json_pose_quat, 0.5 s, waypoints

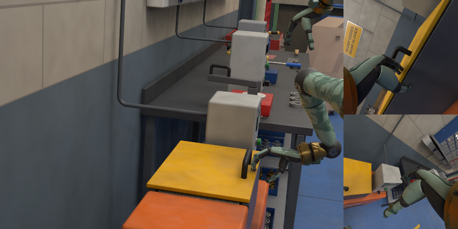R 443 23 1285, 0 0 -100, 100 0 0, 81, tips 13 -10 103, 18 89 104, 3 90 105. L 383 163 931, 20 56 -80, -66 -52 -53, 38, tips 13 -15 104, 17 -67 106, 4 -64 105. Camera -688 1159 1459, 82 -52 -25, -52 -85 7
{"right": {"position": [0.443, 0.023, 1.285], "rotation": [0.001, -0.707, -0.707, 0.000], "gripper": 0.081, "thumb": [0.013, -0.010, 0.103], "index": [0.018, 0.089, 0.104], "middle": [0.003, 0.090, 0.105]}, "left": {"position": [0.383, 0.163, 0.931], "rotation": [0.313, -0.873, 0.374, 0.020], "gripper": 0.038, "thumb": [0.013, -0.015, 0.104], "index": [0.017, -0.067, 0.106], "middle": [0.004, -0.064, 0.105]}}

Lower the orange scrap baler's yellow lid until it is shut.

{"right": {"position": [0.444, 0.025, 1.286], "rotation": [0.001, -0.707, -0.707, 0.002]}, "left": {"position": [0.356, 0.136, 1.001], "rotation": [0.228, -0.889, 0.393, 0.057], "gripper": 0.081, "thumb": [0.013, 0.010, 0.103], "index": [0.018, -0.090, 0.104], "middle": [0.004, -0.090, 0.105]}}
